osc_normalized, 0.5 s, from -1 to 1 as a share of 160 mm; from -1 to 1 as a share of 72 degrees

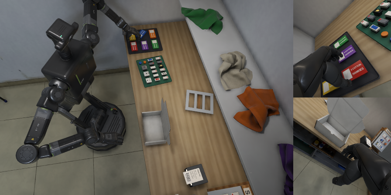R 366 -278 973, 3 2 -100, 87 50 4, 79, tips 15 0 124, 21 94 126, 4 94 125, -13 94 122, -28 95 107. L 143 651 906, 0 0 -100, -87 -49 0, 78, tips 15 0 124, 21 -94 126, 4 -94 125, -13 -94 122, -27 -94 108. Base. Camera 649 -555 2234, -13 45 -88, 94 33 3

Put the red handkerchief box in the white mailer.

[0.001, 0.002, 0.000, 0.000, 0.000, 0.000, -0.65, 0.000, 0.000, 0.000, 0.000, 0.000, 0.000, 0.000, 0.000, 0.000, 0.000, 0.000, 0.000, 0.000, 0.000, 0.000, -0.011, 0.014, -0.109, -0.002, 0.002, 0.007, -0.63, 0.000, 0.000, 0.000, 0.000, 0.000, 0.000, 0.000, 0.000, 0.000, 0.000, 0.000, 0.000, 0.000, 0.000, 0.000, 0.000, 0.000, 0.000]
